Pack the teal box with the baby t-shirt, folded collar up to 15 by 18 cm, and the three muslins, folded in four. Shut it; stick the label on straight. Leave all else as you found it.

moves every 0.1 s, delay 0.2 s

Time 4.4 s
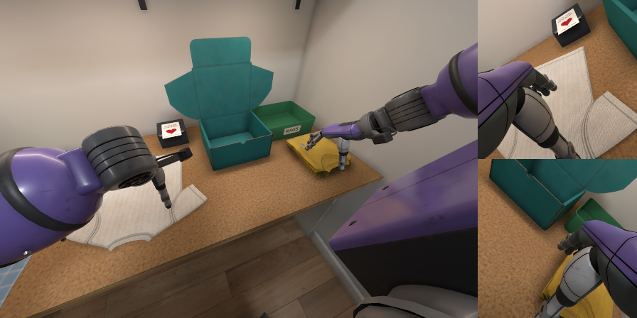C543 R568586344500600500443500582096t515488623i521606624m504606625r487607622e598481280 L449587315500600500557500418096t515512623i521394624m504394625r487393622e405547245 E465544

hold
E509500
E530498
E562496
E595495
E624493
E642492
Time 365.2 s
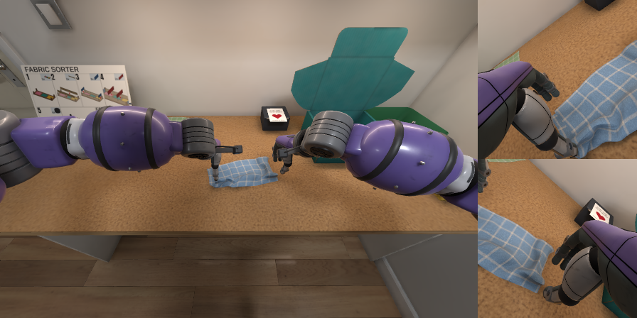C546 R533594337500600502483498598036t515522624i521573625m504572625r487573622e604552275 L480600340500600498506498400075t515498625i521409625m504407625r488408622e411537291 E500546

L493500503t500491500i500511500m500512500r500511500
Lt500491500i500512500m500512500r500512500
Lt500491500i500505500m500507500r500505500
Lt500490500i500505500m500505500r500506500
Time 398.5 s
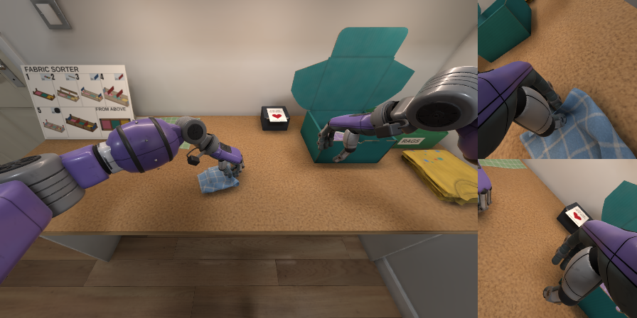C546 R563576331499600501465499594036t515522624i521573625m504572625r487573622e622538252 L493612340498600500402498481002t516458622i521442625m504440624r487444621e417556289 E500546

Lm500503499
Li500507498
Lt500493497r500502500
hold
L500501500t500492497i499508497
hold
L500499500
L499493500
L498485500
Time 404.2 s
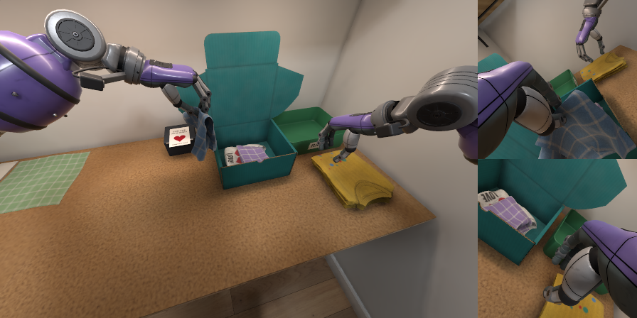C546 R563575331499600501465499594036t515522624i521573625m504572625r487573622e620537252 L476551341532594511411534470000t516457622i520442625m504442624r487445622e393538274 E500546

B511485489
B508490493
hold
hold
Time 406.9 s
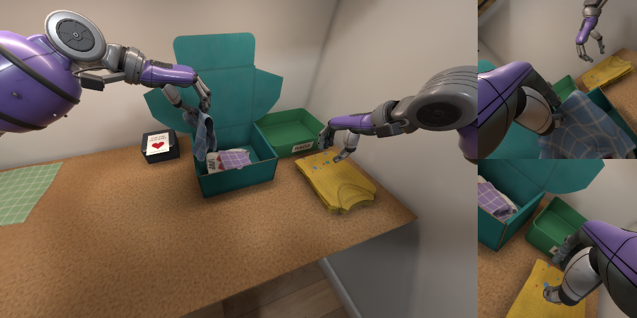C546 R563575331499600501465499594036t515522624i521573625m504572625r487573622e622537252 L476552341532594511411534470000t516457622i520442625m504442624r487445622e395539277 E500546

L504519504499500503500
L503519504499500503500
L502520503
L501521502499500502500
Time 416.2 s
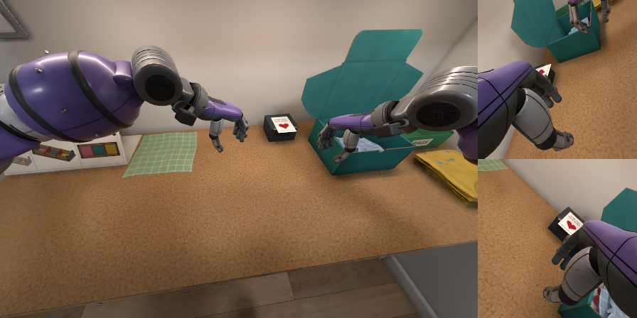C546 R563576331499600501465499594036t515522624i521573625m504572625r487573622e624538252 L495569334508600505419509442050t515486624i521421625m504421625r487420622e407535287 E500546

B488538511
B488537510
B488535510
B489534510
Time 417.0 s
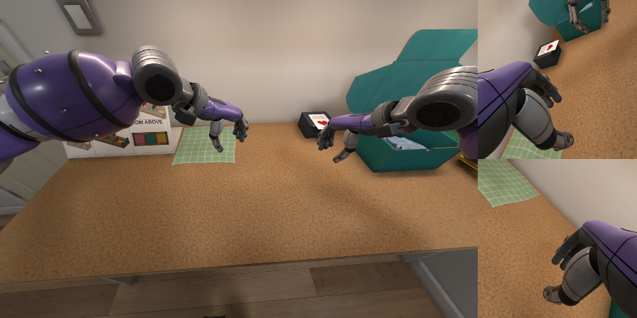C546 R563575331500600501465499594036t515522624i521573625m504572625r487573622e623538252 L495569334508600505419509442050t515486624i521421625m504421625r487420622e407535287 E500546

B492525507
B492523507
B493522506
B494520506
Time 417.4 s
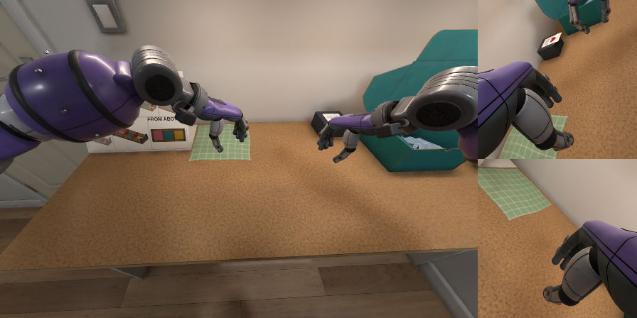C546 R563575331500600501465499594036t515522624i521573625m504572625r487573622e623538252 L495569334508600505419509442050t515486624i521421625m504421625r487420622e406536287 E500546

B495517505
B495515504
B496512503
B496510503
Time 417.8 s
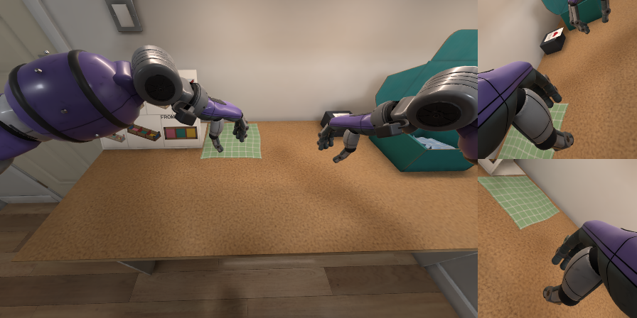C546 R563575331500600501465499594036t515522624i521573625m504572625r487573622e623538252 L495569334508600505419509442050t515486624i521421625m504421625r487420622e406536286 E500546

B497508503
B498505502
B499503501
hold
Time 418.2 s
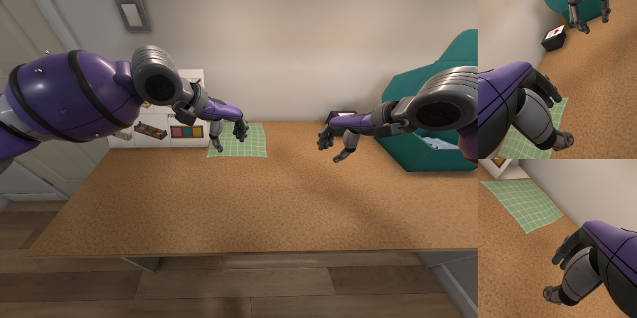C546 R563575331500600501465499594036t515522624i521573625m504572625r487573622e622538252 L495569334508600505419509442050t515486624i521421625m504421625r487420622e405536286 E500546

hold
hold
R491502507500501500500t500499500m500501500 L490503501500497500500t500497500i500501500m500501500r500502500
R482504515500502500500 L478506501499495501500t501492499i500503500m500502499r500506500
R472507522500503500500 L467510502499492501500t500494500i500505500m500505500r500505500
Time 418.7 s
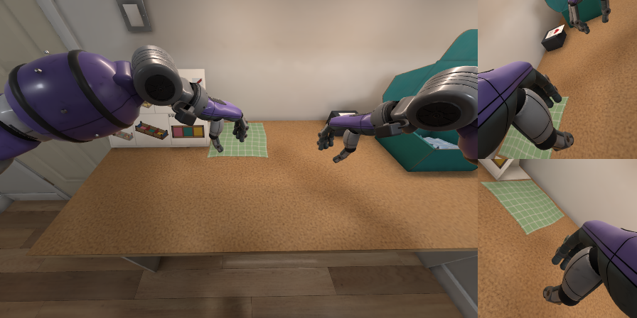C546 R563575331499600501465499594036t515522624i521573625m504572625r487573622e622538252 L495569334508600505419509442050t515486624i521421625m504421625r487420622e405536286 E500546

R467508526500504500500 L463512503498490502500i500505500m500505500r500504500
R465510528500505500500 L463512503498490502500t500502500i500501500m500501500
R464511528501505500500 L465512503498490502500t500496500i500502500m500501500
R465512526501505500500 L470512504499489502500t500499500m500501500
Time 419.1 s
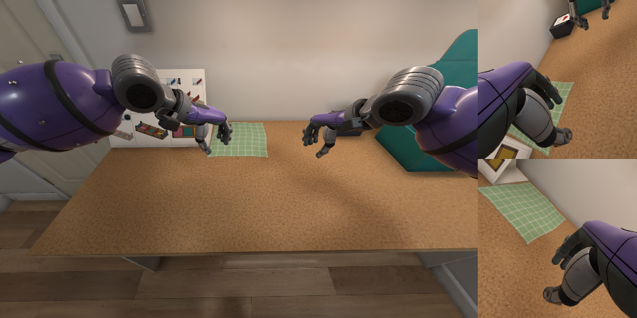C546 R553578339499600501469499595037t515521624i521573625m504573625r487573622e615542264 L483573335505600504426507433039t515479624i521426625m504425625r488426622e398537280 E500546

R465512526501505500500e469508531 L474511504499489502500t500496500i500502500
R464513526500504500500e467506530 L478511504499488501500t500501500
R463513525500504500500 L480511504499487500500e493499491
R462515525501504500500 L481511504499487500500i500499500
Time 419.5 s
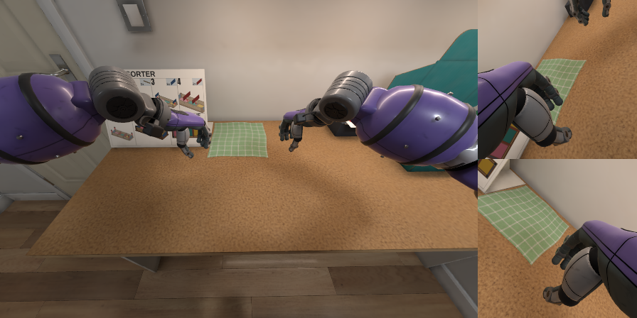C546 R537583351499600501476499597037t515521624i521573625m504573625r487573622e602547279 L469578336502600503437504422036t515478624i521427625m504426625r488427622e392538273 E500546

R461515525501504500500 L482510504500487501500
R460517525500504500500 L483512504500486501500
R461518524500504500500 L485511504500486500500
R465520522501504500500 L487510504499487500500
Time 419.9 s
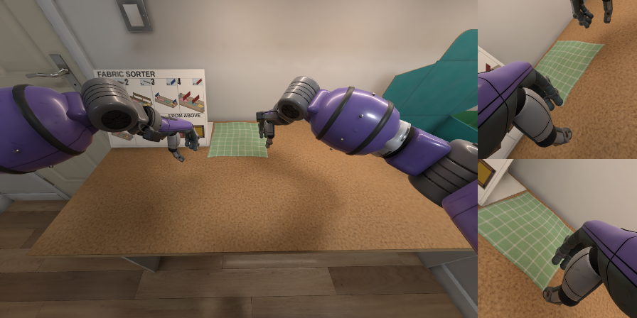C546 R521589361499600501482499598037t515521624i521573625m504573625r487573622e586550290 L461582338502600502453502412037t515479624i521427625m504427625r488427622e389538270 E500546

R469523521501503500500 L488510504499487501500
R476527519501503500500 L490510504500487501500
R482531516 L493510504500487500500
R489528511501501500500 L496507503500490500500
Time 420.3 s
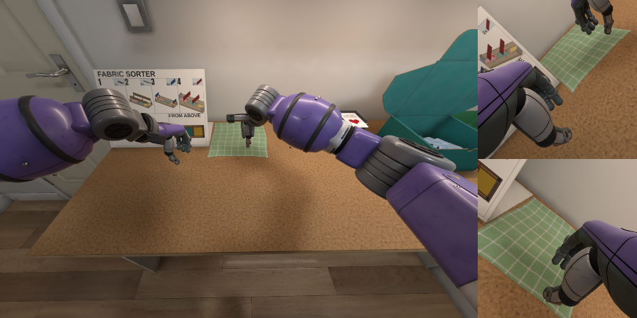C546 R506597371500600501488499599037t515521624i521573625m504573625r487573622e567553297 L455587339501600501471502404037t515479624i521427625m504427625r488427622e389540268 E500546

R495524507e487505500 L498505502500493500500
R499516504 L499503501500496500500
R500510501
R500507500
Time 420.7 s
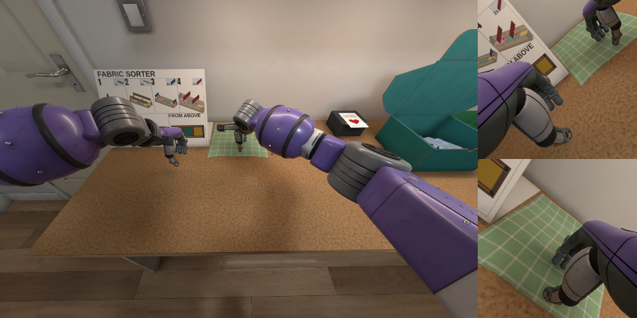C546 R501609376500600501489499599037t515521624i521573625m504573625r487573622e557557297 L453590341501600501486502401037t515479624i521427625m504427625r488427622e389542269 E500546

R500507500
hold
hold
hold
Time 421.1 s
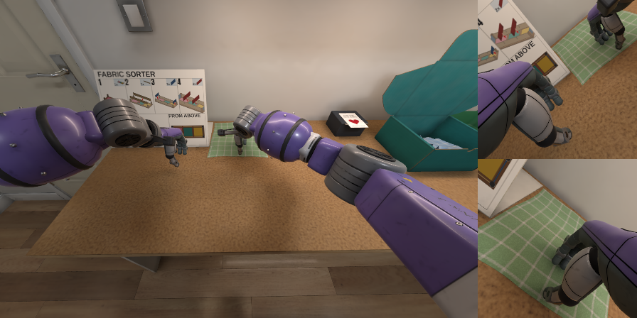C546 R500613377500600502489498599037t515521624i521573625m504573625r487573622e556558297 L453591341501600501488502401037t515479624i521427625m504427625r488427622e389542269 E500546

R500502494
R501502488
R502502482
R502502479t501497501
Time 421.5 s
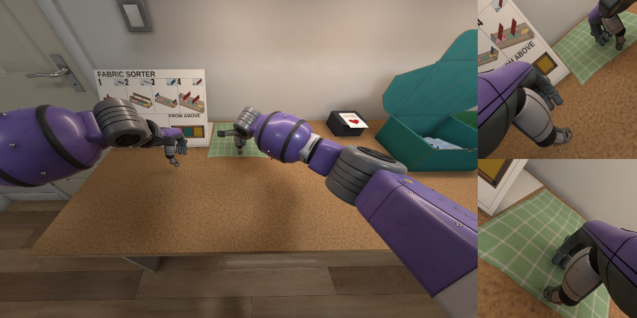C546 R500613375500600502489498599035t515523624i521573625m504573625r487573622e557558297 L453591341501600501487502401037t515479624i521427625m504427625r488427622e389542269 E500546

R501502477t501496501
R502502476
R502502476t501495501
R502502476499500500500t500494501
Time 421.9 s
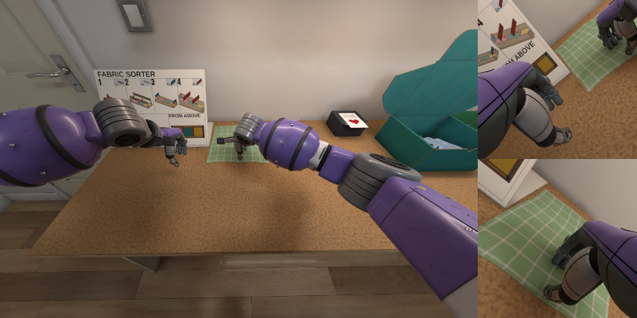C546 R501612367500600502489498599034t515524624i521573625m504573625r487573622e563561295 L453591341501600502487502401037t515479624i521427625m504427625r488427622e389542269 E500546

R502502476e513502496
R502502476
R501502476t500494500
R502502476
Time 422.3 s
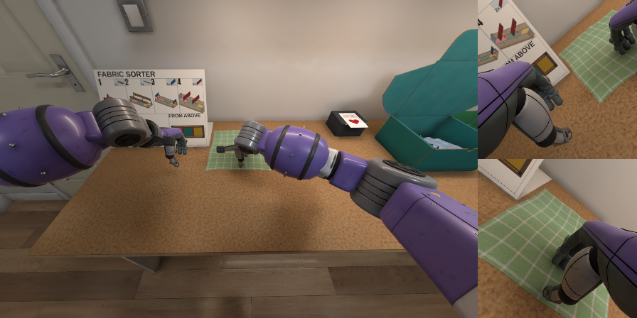C546 R501612357500600502489498599036t516522625i521573625m504573625r487573622e569563293 L453591341501600501487502401037t515479624i521427625m504427625r488427622e389542269 E500546

R502502476t500495500
R502502476
R502502476
R502502476t499497501
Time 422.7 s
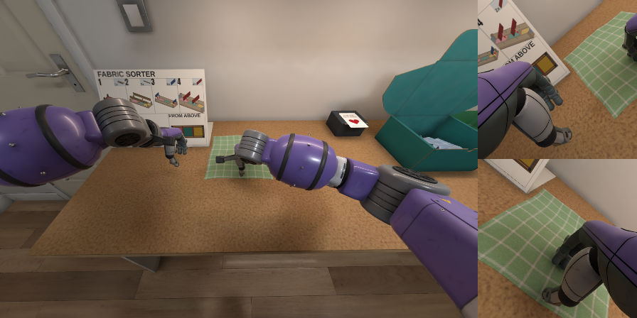C546 R502612348499600502490498599038t515519624i521573625m504573625r487573622e574564290 L453590341501600501487502401037t515479624i521427625m504427625r488427622e389542269 E500546

R501502476e508502496
R502502476
R502503476t500497500
R502503476
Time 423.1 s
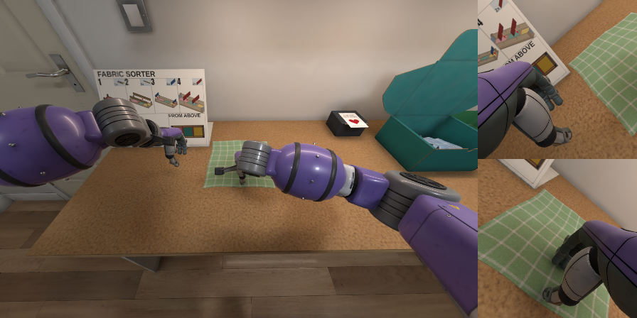C546 R502612338499600502489498599037t515521625i521573625m504573625r487573622e577566288 L453590341501600501487502401037t515479624i521427625m504427625r488427622e389542269 E500546

R502503476
R502502477
R501502481
R501502486
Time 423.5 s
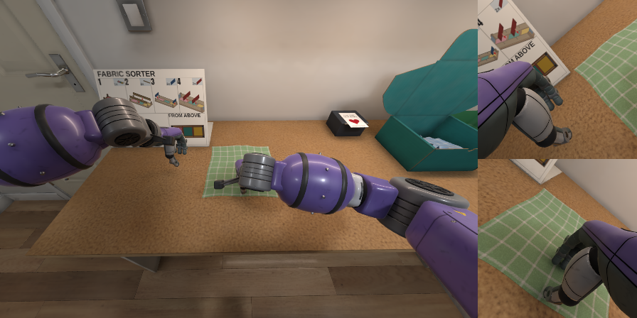C546 R503612329499600502490498599036t515522624i521573625m504573625r487573622e580568286 L453590341501600502487502401037t515479624i521427625m504427625r488427622e389542269 E500546

R501502492t501495501
hold
hold
hold
